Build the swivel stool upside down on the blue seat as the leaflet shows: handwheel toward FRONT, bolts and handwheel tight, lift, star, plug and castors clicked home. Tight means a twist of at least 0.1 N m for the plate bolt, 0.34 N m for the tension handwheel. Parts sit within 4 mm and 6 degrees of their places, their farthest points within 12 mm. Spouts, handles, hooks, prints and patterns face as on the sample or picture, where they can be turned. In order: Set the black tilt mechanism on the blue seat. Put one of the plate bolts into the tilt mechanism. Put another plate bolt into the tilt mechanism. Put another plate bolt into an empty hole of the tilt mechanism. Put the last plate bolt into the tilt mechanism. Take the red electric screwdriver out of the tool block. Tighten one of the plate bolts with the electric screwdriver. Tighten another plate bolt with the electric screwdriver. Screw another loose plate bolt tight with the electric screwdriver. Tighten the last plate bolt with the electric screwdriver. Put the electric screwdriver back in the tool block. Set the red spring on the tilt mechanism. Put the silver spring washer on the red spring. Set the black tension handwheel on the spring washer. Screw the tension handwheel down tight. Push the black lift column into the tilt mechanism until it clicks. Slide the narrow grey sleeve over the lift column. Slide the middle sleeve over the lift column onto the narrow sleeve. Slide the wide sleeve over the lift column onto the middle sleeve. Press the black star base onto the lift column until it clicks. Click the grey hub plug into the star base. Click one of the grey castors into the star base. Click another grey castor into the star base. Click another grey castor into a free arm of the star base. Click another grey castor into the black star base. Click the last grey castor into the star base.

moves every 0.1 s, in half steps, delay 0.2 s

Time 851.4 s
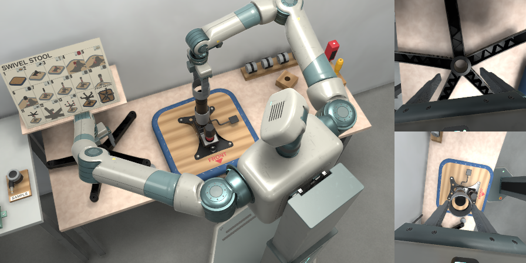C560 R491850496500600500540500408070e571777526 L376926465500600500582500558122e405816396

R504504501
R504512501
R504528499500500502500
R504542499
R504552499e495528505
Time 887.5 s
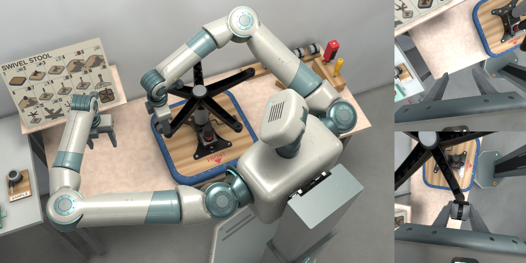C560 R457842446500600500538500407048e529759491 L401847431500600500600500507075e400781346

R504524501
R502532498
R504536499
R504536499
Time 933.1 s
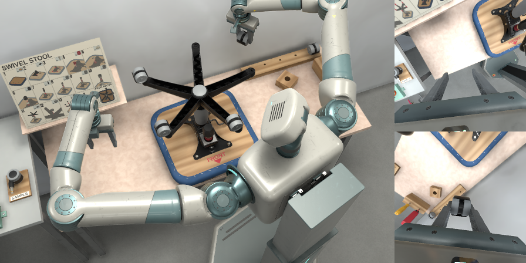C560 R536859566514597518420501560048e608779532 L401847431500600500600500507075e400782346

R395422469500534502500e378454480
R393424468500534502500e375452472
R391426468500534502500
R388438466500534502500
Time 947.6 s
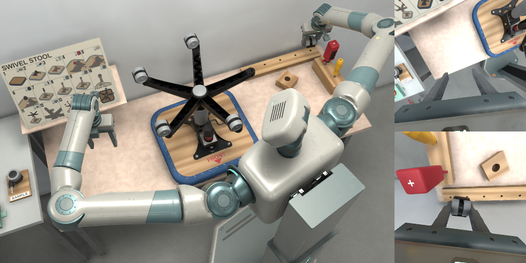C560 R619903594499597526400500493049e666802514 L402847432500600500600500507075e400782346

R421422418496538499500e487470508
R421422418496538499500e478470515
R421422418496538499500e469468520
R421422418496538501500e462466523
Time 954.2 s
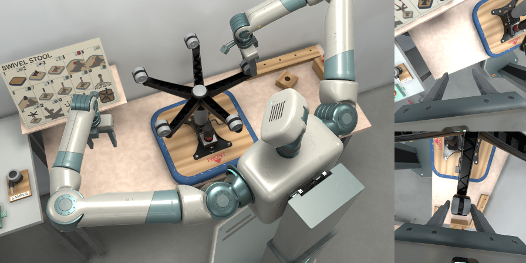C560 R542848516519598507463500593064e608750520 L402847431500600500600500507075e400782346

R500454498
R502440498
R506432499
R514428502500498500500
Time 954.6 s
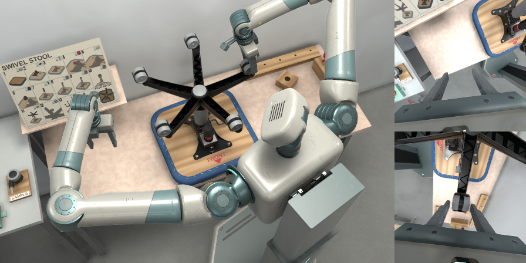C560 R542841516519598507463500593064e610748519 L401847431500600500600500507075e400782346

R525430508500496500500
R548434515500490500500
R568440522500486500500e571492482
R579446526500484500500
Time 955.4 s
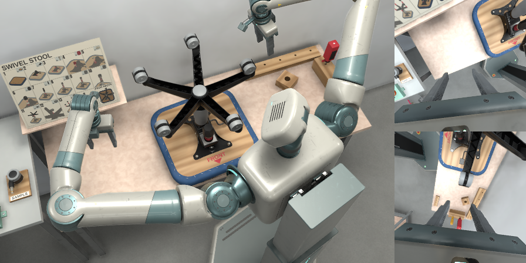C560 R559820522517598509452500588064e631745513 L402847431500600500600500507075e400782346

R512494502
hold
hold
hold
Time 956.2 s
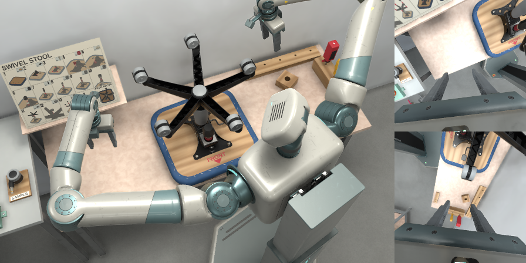C560 R561819523518598510451500587064e634745512 L401847431500600500600500507075e400782346

hold
hold
hold
hold
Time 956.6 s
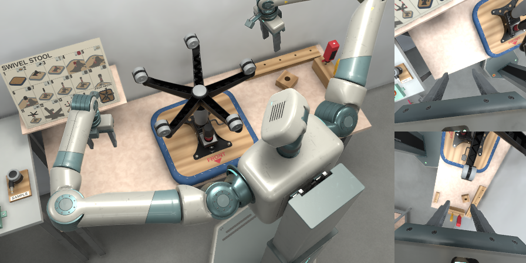C560 R561819523518598510451500587064e634745512 L401847431500600500600500507075e400782346

done
